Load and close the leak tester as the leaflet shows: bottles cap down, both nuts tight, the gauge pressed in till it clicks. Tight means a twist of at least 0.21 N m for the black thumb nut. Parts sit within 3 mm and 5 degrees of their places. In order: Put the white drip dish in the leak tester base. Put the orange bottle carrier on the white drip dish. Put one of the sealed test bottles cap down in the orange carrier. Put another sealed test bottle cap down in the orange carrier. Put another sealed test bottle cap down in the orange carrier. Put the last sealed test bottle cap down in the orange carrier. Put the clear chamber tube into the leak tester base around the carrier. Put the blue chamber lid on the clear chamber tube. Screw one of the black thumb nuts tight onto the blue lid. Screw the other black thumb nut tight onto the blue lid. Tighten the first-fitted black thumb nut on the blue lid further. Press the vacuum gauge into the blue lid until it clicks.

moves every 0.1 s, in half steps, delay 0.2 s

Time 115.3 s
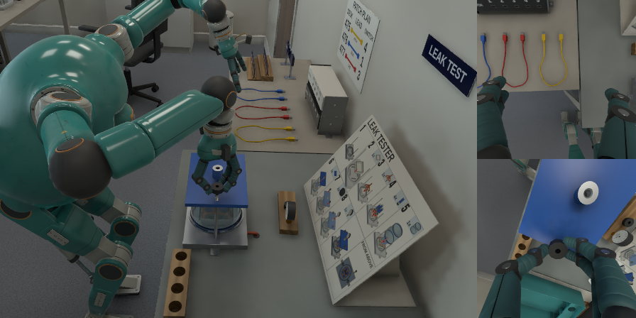C535 R496646428501600501587499550020t500481645i512518646m488519646e445597374 L510640560538593497493500400126t500584640i512417642m488418641e450590626

R500510500
R500500500
hold
hold
hold
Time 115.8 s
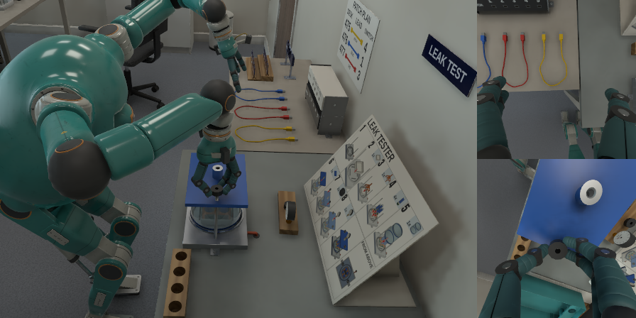C535 R496647428501600501587499550020t500481645i512518646m488519646e444597374 L510640560538592497493500400126t500584640i512417642m488418641e450590626

hold
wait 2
R500504500
R500508500
R500510500
R500500500
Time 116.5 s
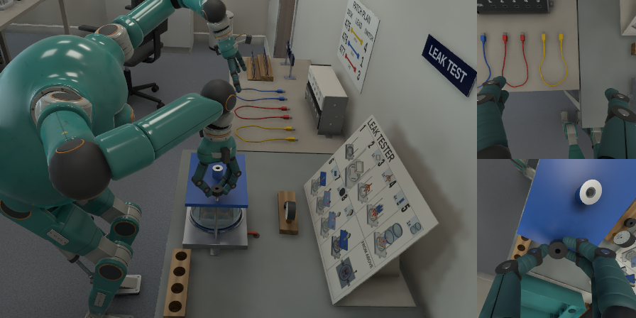C535 R496647428501600501587499550020t500481645i512518646m488519646e445597374 L510640560538593497493500400126t500584640i512417642m488418641e450590626

hold
hold
hold
hold
hold
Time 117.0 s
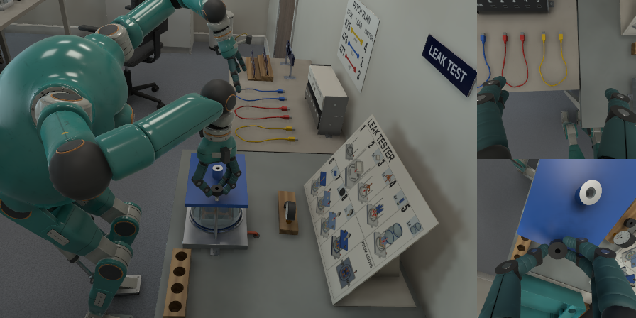C535 R496647428501600501587499550020t500481645i512518646m488519646e445597374 L510640560538593497493500400126t500584640i512417642m488418641e450590626

R500486498
R500470498
R500462500
R500464500
R502474500
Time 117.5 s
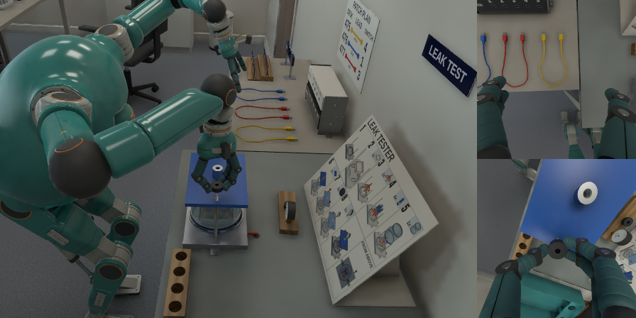C535 R496643428501600501586499550020t500481645i512518646m488519646e445596374 L510640560538593497493500400126t500584640i512417642m488418641e450590626

R502486500
R500492500
hold
R500498500
hold
